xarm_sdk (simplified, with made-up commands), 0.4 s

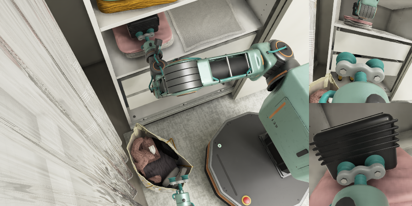R 407 -605 829, -6 -100 -1, -100 6 0, 0. L 494 -31 708, -19 -98 8, -98 19 -2, 40. Camera 598 89 1765, -11 -38 -92, -93 36 -3
right.set_servo_cartesian([407.2, -604.9, 829.2, -179.6, -89.6, -93.5])
right.set_gripper_position(0)
left.set_servo_cartesian([494.2, -31.0, 708.4, -10.9, -85.3, 90.2])
left.set_gripper_position(850)

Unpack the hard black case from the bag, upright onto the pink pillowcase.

right.set_servo_cartesian([407.4, -606.8, 818.6, -174.5, -89.7, -98.7])
left.set_servo_cartesian([494.2, -31.3, 708.4, -10.8, -85.2, 90.1])
